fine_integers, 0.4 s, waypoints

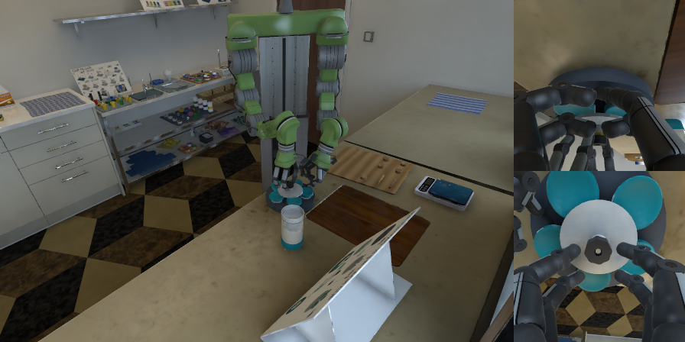R 504 -29 76, 0 0 -100, 83 -55 0, 40, tips 18 -28 146, 18 28 147, -18 26 146, -18 -26 146. L 471 66 39, 22 -40 -89, 88 48 0, 0, tips 0 0 147, 18 -11 108, -18 -11 108, -18 11 108. Base. Camera 1484 -105 759, -84 -3 -54, -1 100 -5
50444,-2931,7599,27670,14861,46,3980,1842,-2821,14623,1842,2759,14716,-1842,2640,14645,-1842,-2631,14626,47095,6557,3855,13831,23327,-3366,0,9,-19,14659,1842,-1137,10793,-1842,-1146,10803,-1842,1122,10811,0,0,0

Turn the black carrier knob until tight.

50846,-3128,7599,25174,18801,19,4026,1857,-2866,14655,1842,2775,14710,-1842,2763,14648,-1842,-2755,14630,47057,6574,3574,13873,23354,-3286,0,174,97,14769,1842,-1205,10858,-1842,-1157,10795,-1842,1162,10801,6,19,-7
